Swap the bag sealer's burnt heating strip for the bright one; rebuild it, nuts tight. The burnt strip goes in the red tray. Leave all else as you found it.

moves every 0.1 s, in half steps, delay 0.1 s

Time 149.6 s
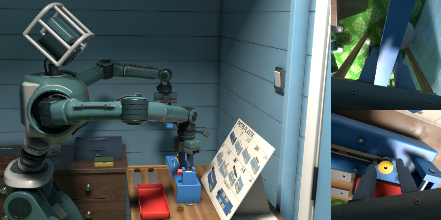C512 R520650655500600500550500414033e475577596 L501631798500600499599500510025e427571807

R500502500502618500500
R500500500500620500500
R498500500500620500500
R500500500500620500500
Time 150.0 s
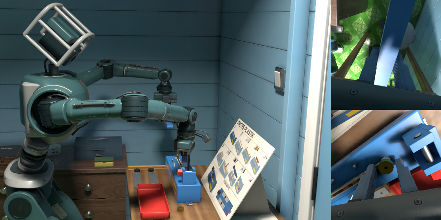C512 R520650655500600500464500407033e475575597 L501631798500600499599500510025e427571807

R500500500502618500500
R500500500502618500500
R498500498500620500500e501486506
R500500500500604500467
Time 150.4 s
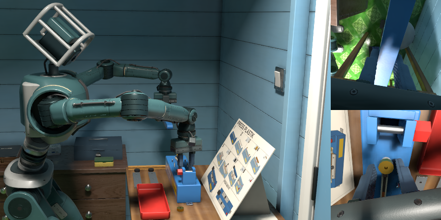C512 R520650654500600500405500470033e475574597 L501631798500600500599500510025e427571807

R500498502500518500500
R500500500500430500500
R500500498500390500500
R500500498500382500500
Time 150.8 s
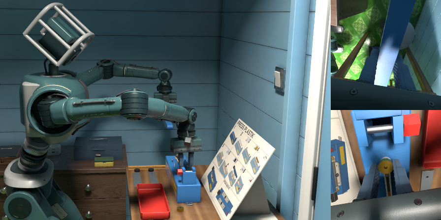C512 R520650655500600500407500465024e475573597 L501631798500600499599500510025e427571807

R500500500498382500500
R500500500498380500500e500504500
R500500500500380500500
R500500500500380500500
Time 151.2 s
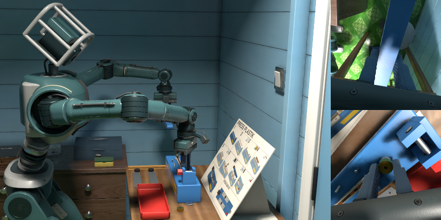C512 R520650655500600500468500405024e475575596 L501631798500600500599500510025e427571807

R500500500498380500500
R500498500498380500500
R500498500500380500500e500500500
R500498500500380500500
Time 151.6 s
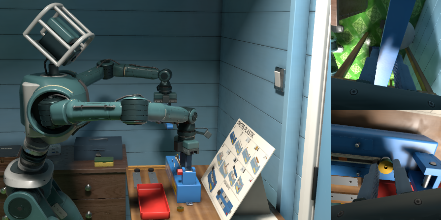C512 R520650654499600500555500416024e475577596 L501631798500600499599500510025e427571807

R500498500500382498500
R500500500500382500500
R500498500500380500500
R500498500500380500500
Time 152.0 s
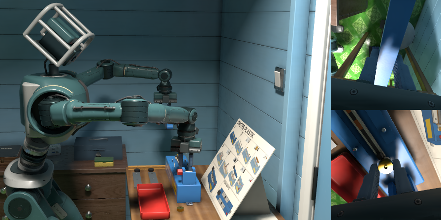C512 R520650654499600500599501490024e475578595 L501631798500600499599500510025e427571807

R500498502500380500500e500500500
R500500502500380500500
R500500500500382500500
R498498500500380500500
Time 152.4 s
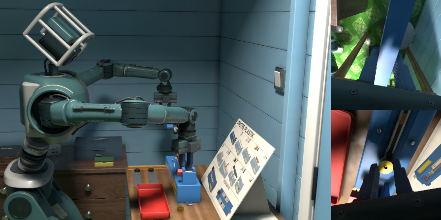C512 R520650654499600500570500571024e475579595 L501631798500600500599500510025e427571807

R498500500500380500500
R498500500500382500500e500500500
R498500500498380500500
R498500500498390500500
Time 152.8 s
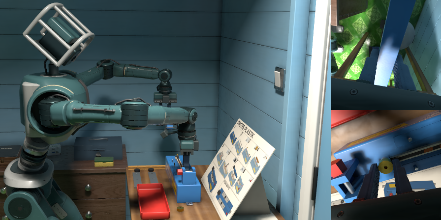C512 R520650655500600500488500599024e475581595 L501631798500600499599500510025e427571807

R498500500500432500500
R498500500500474500500
hold
hold
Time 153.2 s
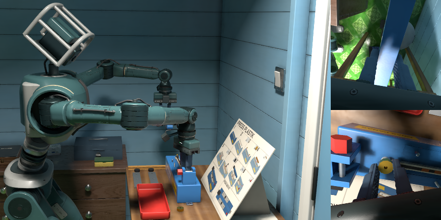C512 R520650655500600500448500585024e475581595 L501631798500600499599500510025e427571807

R500500500500550500510
R500500500500600500500
R500500500500620500500e500492502
R500500500500618500500
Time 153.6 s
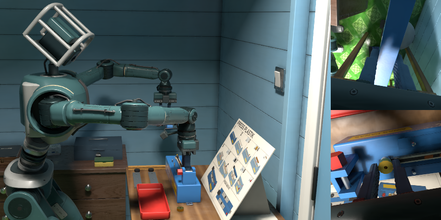C512 R520650655500600500493500600024e475581595 L501631798500600500599500510025e427571807

R500500500500620500500
R500500500500620500500
R500498498502620500500e500488502
R500498498502620500500
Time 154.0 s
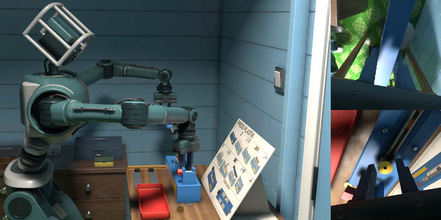C512 R520650655500600500565501576034e476580595 L501631798500600500599500510025e427571807

R500498500500620500500
R500502500500620500500
R500500500500618500500
R500500500502618500500
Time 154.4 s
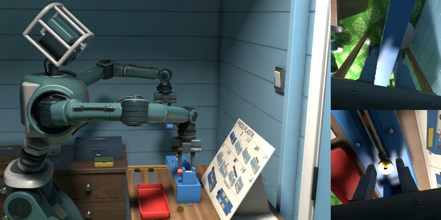C512 R520650655499600500599501485034e476578596 L501631798500600499599500510025e427571807

R500500500500618498500e498488500
R500500498500620500500
R500498500500620500500
R500500500500620500500
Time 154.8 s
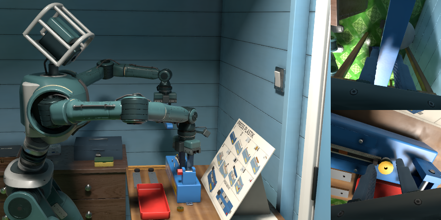C512 R520650655499600500550500414034e475577596 L501631798500600499599500510025e427571807

R500500500500618500500
R500500500502620500500e498488500
R500500500502618500500
R498500500500618500500
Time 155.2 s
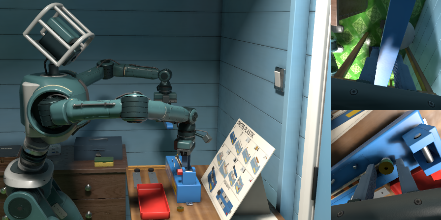C512 R520650655499600500474500403034e475576596 L501631798500600499599500510025e427571807

R498500500500618500500
R500500500500620500500
R500500500500618500500
R500500500500602500466e501486508
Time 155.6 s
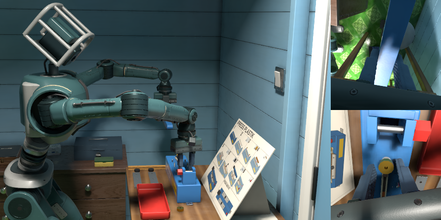C512 R520650655500600500405500469034e475574597 L501631798500600499599500510025e427571807

R500498500500520500500
R500498498500440500500
R500500498500438500500
hold
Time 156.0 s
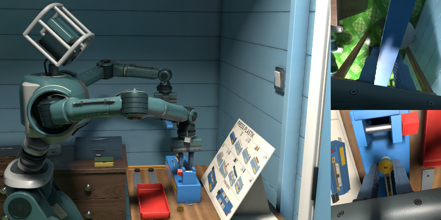C512 R520650655500600500404500472024e475573597 L501631798500600499599500510025e427571807

hold
hold
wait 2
R502500498500450500500
R502498498500400500500
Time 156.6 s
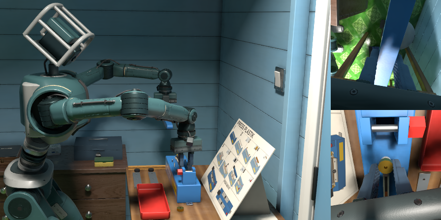C512 R520650655500600500407500463024e475573597 L501631798500600499599500510025e427571807

R502498498498382500500
R502500498498380498500
R502500500500380498500e500502498
R502500500500380500500
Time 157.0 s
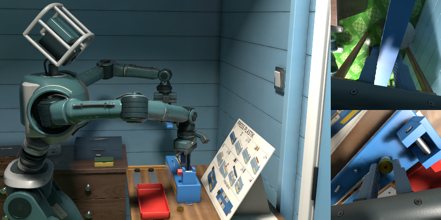C512 R520650655499600500469500405024e475576596 L501631798500600499599500510025e427571807

R502500500500380500500
R502500500500380498500
R502500500500382498500
R502500500500382500500
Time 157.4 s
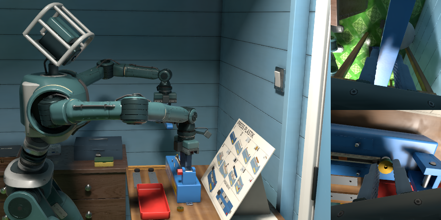C512 R520650654500600500555500416023e475577596 L501631798500600500599500510025e427571807

R502500500500380500500e500502500
R502500502500380500500
R502500502500382500500
R500500502500380500500
